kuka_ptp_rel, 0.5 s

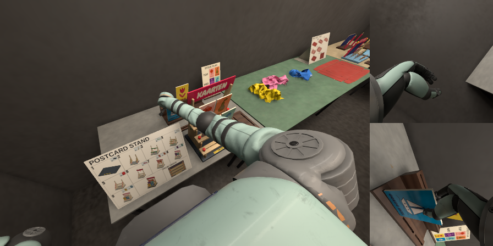R joints 52 16 -26 38 12 -66 40, 652 -285 150, -1 -50 -87, 100 -1 0, 4, tips 13 30 105, 20 46 105, 5 46 106. L joints 35 14 60 125 111 -155 32, 404 424 441, 49 -14 -86, -83 23 -51, 20, tips 12 -23 105, 20 -56 106, 5 -56 106. Torso joints 411. Base. Head -30 50. Camera 64 -38 739, 55 -32 -77, -50 -87 1

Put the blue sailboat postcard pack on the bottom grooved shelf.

R: PTP_REL {A1 -0.61, A2 2.12, A3 -0.99, A4 5.84, A5 4.10, A6 -5.23, A7 0.64}
R: GRIP(0.5)
L: GRIP(19.9)
